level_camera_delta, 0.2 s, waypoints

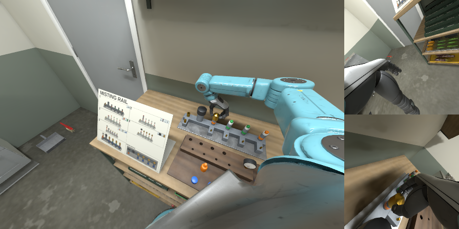R 252 468 455, 0 100 0, 96 0 -29, 30, tips 16 24 124, 24 69 125, 6 69 125. L -399 684 -189, 0 100 0, 50 0 -87, 96, tips 15 12 123, 21 -106 124, 4 -106 125. Base. Head -30 46. Camera 1438, 0 71 70, 100 0 0

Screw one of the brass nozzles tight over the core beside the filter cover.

R500500500500403501509t499496500i500505500m500505500 L500500500
